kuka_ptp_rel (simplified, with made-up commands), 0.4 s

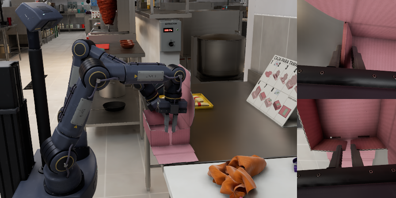R joints -28 31 -14 71 -11 89 -76, 491 -132 875, -9 -1 -100, 99 6 -9, 18. L joints -48 22 -28 104 -34 38 44, 518 105 835, 54 3 -84, 5 -100 0, 21. Torso joints 278. Base. Camera 293 -1349 1366, 9 95 -28, 99 -10 -2

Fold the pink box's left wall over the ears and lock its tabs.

R: GRIP(19.4)
L: PTP_REL {A1 0.79, A2 -1.14, A3 -0.08, A4 0.33, A5 0.18, A6 -0.04, A7 -1.40}
L: GRIP(7.1)
